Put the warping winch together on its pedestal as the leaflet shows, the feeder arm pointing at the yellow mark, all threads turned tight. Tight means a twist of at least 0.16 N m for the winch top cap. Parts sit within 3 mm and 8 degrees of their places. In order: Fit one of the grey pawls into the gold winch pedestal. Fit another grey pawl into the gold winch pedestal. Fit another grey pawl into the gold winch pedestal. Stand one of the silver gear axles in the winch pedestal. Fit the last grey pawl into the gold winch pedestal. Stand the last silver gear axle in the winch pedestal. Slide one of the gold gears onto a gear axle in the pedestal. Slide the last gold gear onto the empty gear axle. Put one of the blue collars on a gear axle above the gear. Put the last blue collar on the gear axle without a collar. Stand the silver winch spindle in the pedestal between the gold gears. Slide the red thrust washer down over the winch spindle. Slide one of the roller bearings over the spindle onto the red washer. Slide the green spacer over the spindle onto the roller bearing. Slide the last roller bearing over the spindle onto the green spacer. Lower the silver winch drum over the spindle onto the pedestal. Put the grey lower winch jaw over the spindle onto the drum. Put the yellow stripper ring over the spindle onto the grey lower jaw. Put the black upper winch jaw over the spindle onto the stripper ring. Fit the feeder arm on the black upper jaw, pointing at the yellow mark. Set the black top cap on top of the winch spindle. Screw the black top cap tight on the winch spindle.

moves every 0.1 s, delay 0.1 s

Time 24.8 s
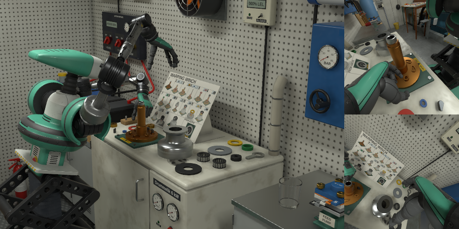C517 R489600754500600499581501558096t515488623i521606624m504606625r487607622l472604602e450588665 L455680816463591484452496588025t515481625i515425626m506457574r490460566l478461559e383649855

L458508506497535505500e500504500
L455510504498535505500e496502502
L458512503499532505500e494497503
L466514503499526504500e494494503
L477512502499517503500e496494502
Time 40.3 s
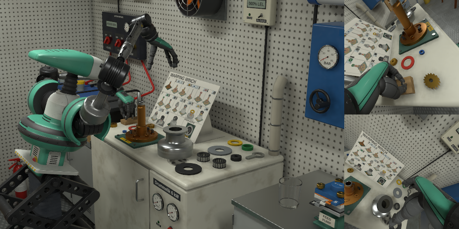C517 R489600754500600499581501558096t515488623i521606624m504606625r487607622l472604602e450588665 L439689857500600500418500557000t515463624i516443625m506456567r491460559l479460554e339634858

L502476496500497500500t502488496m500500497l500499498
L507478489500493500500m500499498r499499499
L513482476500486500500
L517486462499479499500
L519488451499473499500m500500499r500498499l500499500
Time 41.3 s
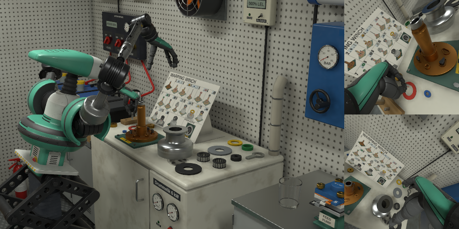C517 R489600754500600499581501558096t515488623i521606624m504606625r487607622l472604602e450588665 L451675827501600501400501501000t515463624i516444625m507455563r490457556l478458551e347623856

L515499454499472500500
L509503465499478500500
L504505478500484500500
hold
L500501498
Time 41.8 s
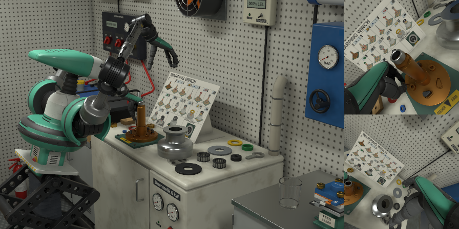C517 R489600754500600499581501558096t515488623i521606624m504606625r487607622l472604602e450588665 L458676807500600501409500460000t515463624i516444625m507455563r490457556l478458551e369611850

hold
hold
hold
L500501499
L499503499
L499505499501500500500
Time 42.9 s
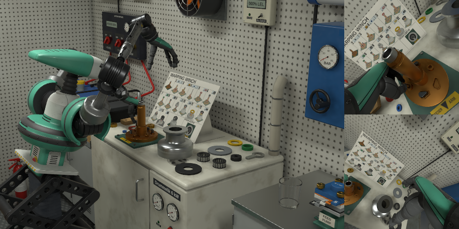C517 R489600754500600499581501558096t515488623i521606624m504606625r487607622l472604602e450588665 L458679806500600503409501458000t515463624i516444625m507455563r490457556l478458551e372611849

L499504500
L500504500
L500505500
L500505500
L500504500
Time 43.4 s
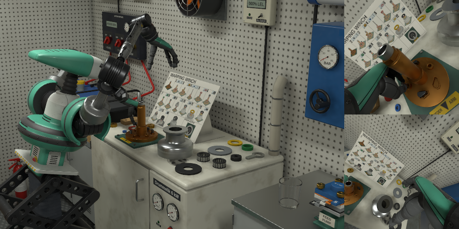C517 R489600754500600499581501558096t515488623i521606624m504606625r487607622l472604602e450588665 L458682806500600504410502457000t515463624i516444625m507455563r490457556l478458551e373612849

L500504500
Le500498499
hold
L500500499
hold
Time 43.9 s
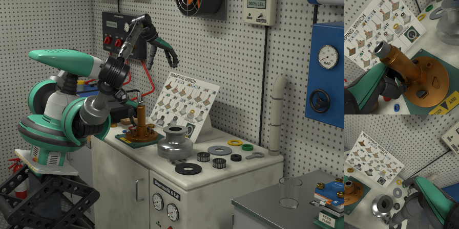C517 R489600754500600499581501558096t515488623i521606624m504606625r487607622l472604602e450589665 L458683806500600504410502457000t515463624i516444625m507455563r490457556l478458551e374611849

hold
Lt501492498i501508497
Lt500498499i500502499
Lt500501500i500499500
Lt500501500i500499500
Lt500502500i500498500
Lt500502500i499498500
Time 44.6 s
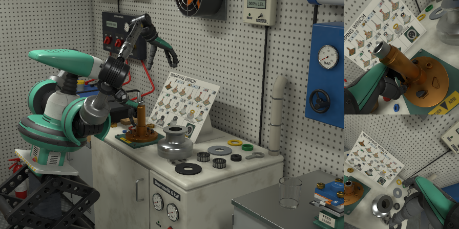C517 R489600754500600499581501558096t515488623i521606624m504606625r487607622l472604602e450588665 L458683806500600504410502457001t515465624i516442625m507455563r490457556l478458551e374611849

Lt500503500i499497500
Lt500503500i499496500m500500502r500501502l500501501
Lm500501507r500502506l501502505
Lt501502500m500500506r500501504l500501503
L498496502i500499500m500500503r500503504l501501505
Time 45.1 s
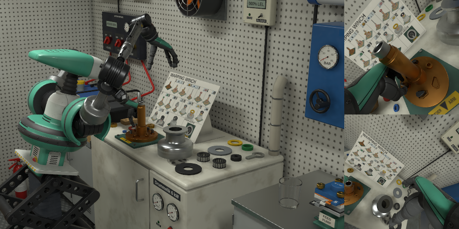C517 R489600754500600499581501558096t515488623i521606624m504606625r487607622l472604602e450588665 L458683806500600504410502457007t515469624i515437625m507456566r490458558l478459553e374611849

L496483509m500501504r500502504l501501504
L493468517499498500500m499501505
L490455525499496499500t500501501l500500502e466495504
L488449529499495500500r500499502l500500501e467502506
L487446531499494500500m500499501e470506506
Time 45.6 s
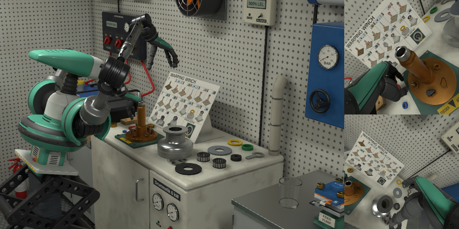C517 R489600754499600499581501558096t515488623i521606624m504606625r487607622l472604602e450588665 L455672812500600503411502455009t515470624i515436625m506457573r490461564l479461559e365611850

L486448532499493501500e477511507
L487448533499492500500e481507504
L487451532498492500500e486505502
L489459528498494500500e491505502
L491470521499496501500e495504502
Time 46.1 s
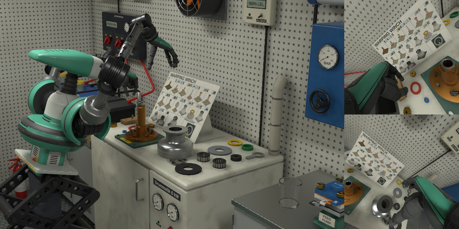C517 R489600754500600499581501558096t515488623i521606624m504606625r487607622l472604602e450588665 L449646828501600500417501444010t515471625i515436625m506456574r490460566l479461559e353614853

L495485511
L498495503
L500500500
hold
hold
B500505500
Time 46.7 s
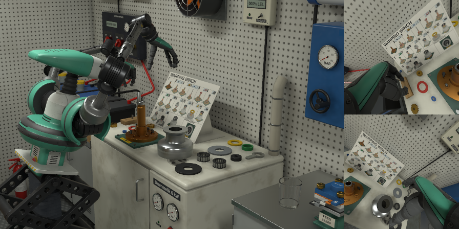C517 R489600754500600499581501558096t515488623i521606624m504606625r487607622l472604602e450588665 L447639833500600499419499441010t515471625i515436625m506456574r490460566l479461559e352615853

B500516500
B500530500
B500543500
B500553500
B500558500
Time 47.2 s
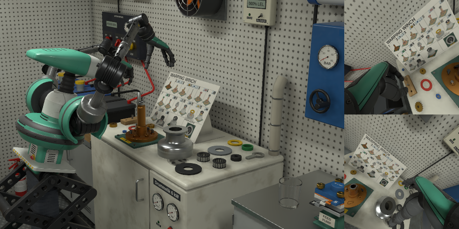C517 R484600761499600500581501558096t515488623i521606624m504606625r487607622l472604602e444588673 L441639841500600500419499441010t515471625i515436625m506456574r490460566l479461559e346615862

B500557500
B500551500
B500541500
B500529500
B500514500
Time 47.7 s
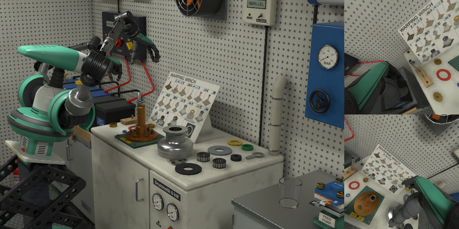C517 R467600785500600499581501558096t515488623i521606624m504606625r487607622l472604602e429588695 L425639864500600499419499441010t515471625i515436625m506456574r490460566l479461559e331615883

L502499497501500500500
hold
hold
hold
hold
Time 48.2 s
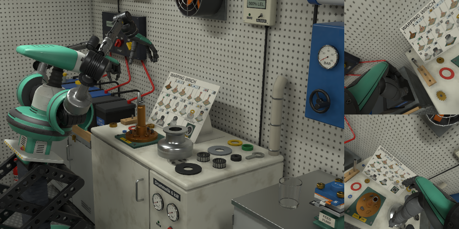C517 R466600786499600499581501558096t515488623i521606624m504606625r487607622l472604602e427588697 L424639865500600500419500441010t515471625i515436625m506456574r490460566l479461559e329615886

hold
hold
hold
hold
hold
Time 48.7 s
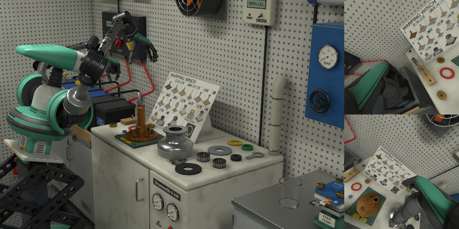C517 R466600787500600499581501558096t515488623i521606624m504606625r487607622l472604602e427588698 L423639866500600500419500441010t515471625i515436625m506456574r490460566l479461559e329615886

L511504507497500494500t500502500i500498500
L524509514494500489500
L539518523492500484500
L549525527492500482500e506520508
L554530529491499482500e512519507
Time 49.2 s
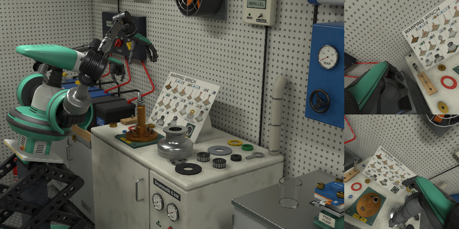C517 R466600787500600499581501558096t515488623i521606624m504606625r487607622l472604602e427588697 L432642870512599493419506441012t515472625i516434625m506456574r490460566l479461559e329619888

L556531529491499483500e518518506
L556532529492499484500e524518505
L556533529492499486500e529517503
L556534528492498487500
L557535528491498489500
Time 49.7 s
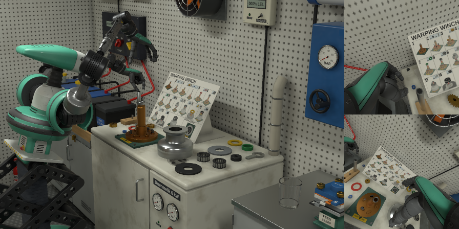C517 R466600787500600499581501558096t515488623i521606624m504606625r487607622l472604602e427588698 L461657884537590479423518439012t515473625i516434625m506456574r490460566l479461559e339628891

L557534528491498490500
L556535528492499491500e548525489
L555536527492499491500e552530483
L554536526493499492500
L546536522494498494500
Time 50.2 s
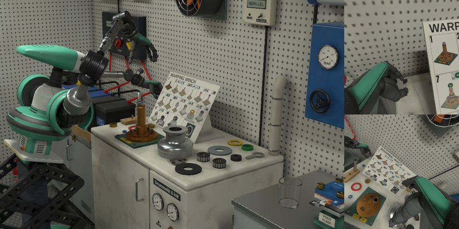C517 R466600787500600499581501558096t515488623i521606624m504606625r487607622l472604602e427588698 L489674897551580467427519435012t515473625i516434625m506456574r490460566l479461559e362640887

L535532516496498495500
L519520509
L507508503
hold
hold
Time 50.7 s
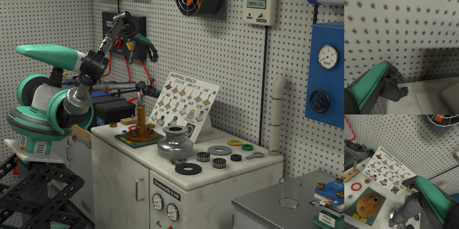C517 R466600787499600499581501558096t515488623i521606624m504606625r487607622l472604602e427588697 L504687904556574463429519432012t515473625i516434625m506456574r490460566l479461559e380653875

hold
L502501502500504500500
L503501505501508500500
L501506501500510500500
L500506498
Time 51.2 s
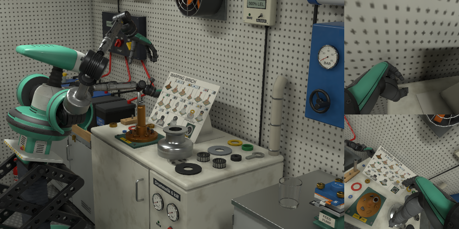C517 R466600787500600499581501558096t515488623i521606624m504606625r487607622l472604602e427588697 L504687905554574461426520436012t515473625i516434625m506456574r490460566l479461559e384654870

L499504498500503500500
hold
hold
hold
hold
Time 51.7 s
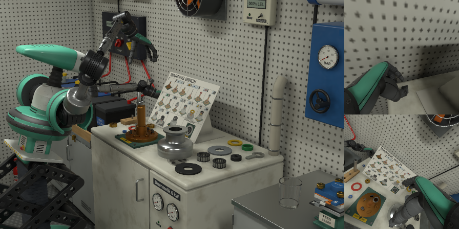C517 R466600787500600499581501558096t515488623i521606624m504606625r487607622l472604602e427588697 L504689904552574457422520440012t515473625i516434625m506456574r490460566l479461559e390653864

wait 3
L500499500
hold
hold
Lt500494500i500503500
Lt500493500i500504500
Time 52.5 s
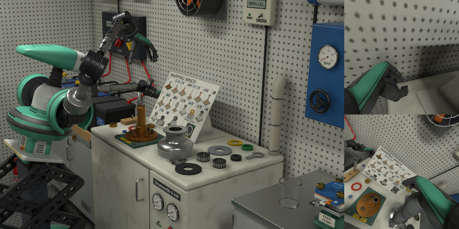C517 R466600787500600499581501558096t515488623i521606624m504606625r487607622l472604602e427588697 L504689904552574457422520440012t515473625i516434625m506456574r490460566l479461559e391653863

Lt500494500i500504500
Lt500494499i500505500
Lt500494499i500505500
Lt500495500i501505500
Li501505500
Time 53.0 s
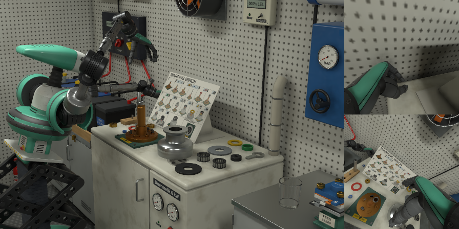C517 R466600787500600499581501558096t515488623i521606624m504606625r487607622l472604602e427588697 L504689904552574457422520440000t515463624i516441626m506456574r490460566l479461559e391653863

Lt500497500i501505500
Lt499496500i500505500
Lt500497499i500503499
Lt500491497i501508497m500500499r500500499l500500499
Lt501486495i502513495m500500497r500500497l500500497
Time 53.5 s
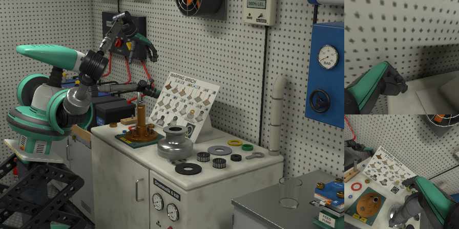C517 R466600787500600499581501558096t515488623i521606624m504606625r487607622l472604602e427588697 L504689904552574457422520440000t515459625i516446626m506456574r490460566l479461559e391653864

Lt500496499i500502499m500500497l501500497
Lt500498500i500499501m500500497r500499498
Lm500501500r500499500l500500501
Lt501494498i501503499m500500502r500500501
Lt501494498m500500501l500500501
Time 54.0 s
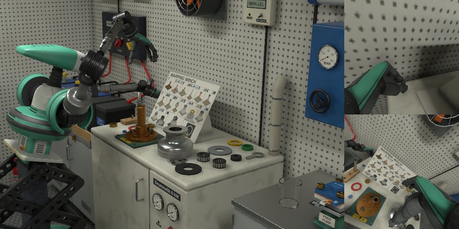C517 R466600787500600499581501558096t515488623i521606624m504606625r487607622l472604602e427588697 L504689904552574457422520440000t514460625i517447626m506456571r490459563l479461557e391653864

Lt501500499i500500499m500500501r500500501
Lt501509500i499491500m500500502r500500502l500500501
Lt500514500i498485500l500500502
hold
Li499493500
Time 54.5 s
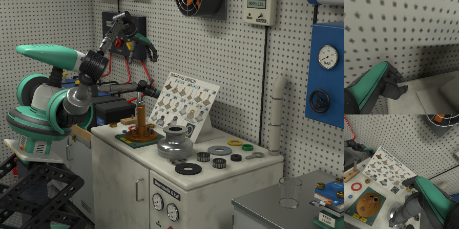C517 R466600787500600499581501558096t515488623i521606624m504606625r487607622l472604602e427588697 L504689904552574457422520440007t515469625i516437626m506456574r490460565l478461559e391653864

hold
hold
L500497500e498500503
L500491500e493499509
L499485500e491497512
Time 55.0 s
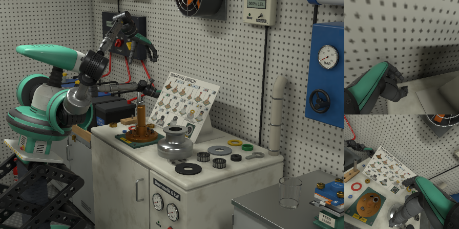C517 R466600787499600499581501558096t515488623i521606624m504606625r487607622l472604602e427588697 L504688904552574457422520440013t515473624i515433626m506456574r490460566l478461560e390653864

L499481500e492495510
L499482500e496494506
L500489500e498496503
Le499498501
hold
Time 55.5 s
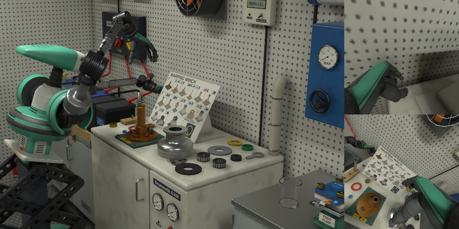C517 R466600787500600499581501558096t515488623i521606624m504606625r487607622l472604602e427588698 L504681904552574457422520440013t515473624i515433626m506456574r490460566l478461560e387651868

hold
L499508500500496500500
L498517499500492500500
L498524499500491500500
L499522498499492500500
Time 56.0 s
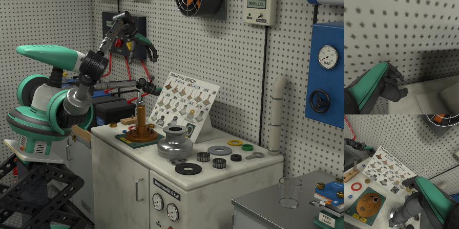C517 R466600787500600499581501558096t515488623i521606624m504606625r487607622l472604602e427588698 L504685904555574461426520435013t515473624i515433626m506456574r490460566l478461560e383653872

L499522499
L499519499
L500512500
hold
L500500500
